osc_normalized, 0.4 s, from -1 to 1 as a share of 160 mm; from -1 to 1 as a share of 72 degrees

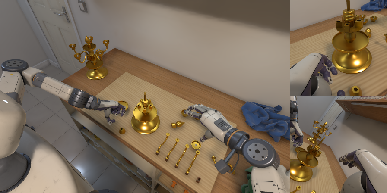R 497 -246 1090, 22 49 -85, 34 77 53, 96, tips 15 -12 123, 21 106 124, 4 106 125, -13 107 122, -28 104 102. L 417 93 934, -7 -46 -89, -99 16 -1, 21, tips 16 -22 107, 17 -71 107, 6 -43 72, -10 -40 63, -21 -39 57. Base. Camera 131 -288 1603, 54 40 -74, 59 -81 -1

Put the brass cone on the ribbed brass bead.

[0.000, 0.000, 0.000, 0.000, 0.000, 0.000, -1.00, 0.000, 0.000, 0.000, 0.000, 0.000, 0.000, 0.000, 0.000, 0.000, 0.000, 0.000, 0.000, 0.000, 0.000, 0.000, -0.039, 0.031, -0.125, 0.005, -0.001, -0.064, 0.38, 0.000, 0.055, 0.003, -0.005, -0.056, 0.009, 0.000, -0.001, 0.017, 0.000, 0.000, 0.014, -0.001, 0.000, 0.014, 0.000, 0.000, 0.000]
